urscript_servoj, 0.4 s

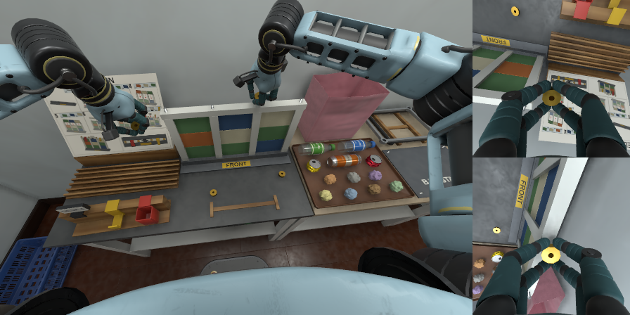R joints 104 36 -93 94 -98 82 -141, 575 -128 343, 40 0 -92, 86 35 38, 3, tips 19 -9 131, 19 10 131, -19 8 130, -19 -8 130. L joints 101 61 -86 117 -96 89 156, 485 227 339, 34 1 -94, -16 99 -5, 0, tips 19 9 130, 19 -8 130, -19 -8 130, -19 9 130. Torso joints 751. Base. Head -6 55. Camera 126 -7 660, 57 -6 -82, -11 -99 0
servoj([1.8227, 0.6240, -1.6257, 1.6442, -1.7141, 1.4258, -2.4632]) # right
rq_move(249) # right
set_thumb([0.019, -0.009, 0.131]) # right
set_index([0.019, 0.010, 0.131]) # right
set_middle([-0.019, 0.008, 0.130]) # right
set_ring([-0.019, -0.008, 0.130]) # right
servoj([1.7694, 1.0635, -1.5033, 2.0497, -1.6680, 1.5574, 2.7193]) # left
rq_move(254) # left
set_thumb([0.019, 0.009, 0.130]) # left
set_index([0.019, -0.008, 0.130]) # left
set_middle([-0.019, -0.008, 0.130]) # left
set_ring([-0.019, 0.009, 0.130]) # left
set_torso([0.751])
set_base([0.000, 0.000, 0.0000])
set_head([-0.1072, 0.9537])

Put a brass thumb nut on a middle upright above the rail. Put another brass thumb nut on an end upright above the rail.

servoj([1.8191, 0.6235, -1.6295, 1.6506, -1.7255, 1.4192, -2.4550]) # right
rq_move(255) # right
set_thumb([0.019, -0.007, 0.130]) # right
set_index([0.019, 0.005, 0.128]) # right
set_middle([-0.019, 0.007, 0.130]) # right
set_ring([-0.019, -0.005, 0.129]) # right
servoj([1.7519, 0.7825, -1.5050, 1.7621, -1.7589, 1.5024, 2.7137]) # left
rq_move(255) # left
set_thumb([0.019, 0.008, 0.130]) # left
set_index([0.019, -0.006, 0.129]) # left
set_middle([-0.019, -0.006, 0.129]) # left
set_ring([-0.019, 0.007, 0.129]) # left
set_base([0.000, 0.000, 0.0002])
